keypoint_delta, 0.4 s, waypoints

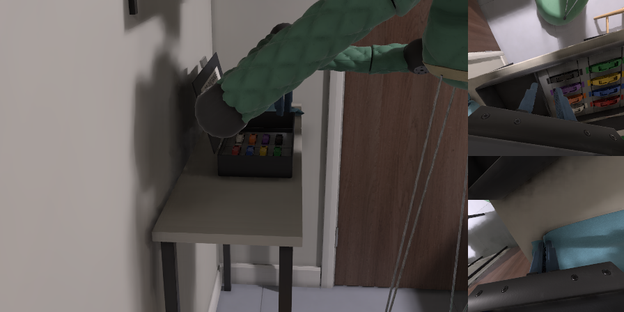R 156 569 1921, 20 98 -7, -92 21 33, 3. L 139 470 1618, 0 100 0, -60 0 -80, 34. Base. Camera 593, -1 35 94, 100 2 0

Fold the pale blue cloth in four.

R499501499505498499497500502 L500500500 B500500500
